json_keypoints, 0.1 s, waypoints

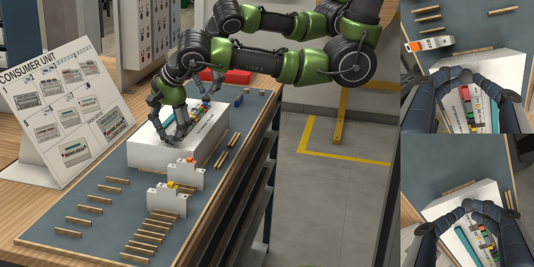R 504 1 1006, -1 0 -100, -92 39 1, 9, tips 0 -13 144, 12 14 145, -12 13 145. L 531 296 987, 0 0 -100, 94 -35 0, 16, tips 0 17 145, 12 -16 146, -12 -16 146. Base. Camera 214 1382 1509, 20 -89 -41, -97 -22 1
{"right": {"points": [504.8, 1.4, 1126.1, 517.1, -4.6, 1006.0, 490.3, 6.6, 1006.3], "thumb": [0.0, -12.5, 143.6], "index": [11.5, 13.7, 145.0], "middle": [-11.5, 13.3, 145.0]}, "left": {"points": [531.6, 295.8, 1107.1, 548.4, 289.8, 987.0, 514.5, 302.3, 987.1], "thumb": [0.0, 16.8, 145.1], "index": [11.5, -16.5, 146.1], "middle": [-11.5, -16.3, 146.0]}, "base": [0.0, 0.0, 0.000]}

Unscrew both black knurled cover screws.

{"right": {"points": [504.6, 0.5, 1123.0, 516.1, -1.1, 1003.0, 491.3, 1.9, 1003.1], "thumb": [0.0, -7.6, 141.9], "index": [11.5, 9.7, 144.0], "middle": [-11.5, 9.3, 144.1]}, "left": {"points": [531.4, 295.9, 1107.3, 541.1, 292.3, 987.3, 520.9, 299.8, 987.3], "thumb": [0.0, 9.2, 142.6], "index": [11.5, -9.9, 144.0], "middle": [-11.5, -9.7, 143.5]}, "base": [0.1, -0.4, 0.000]}
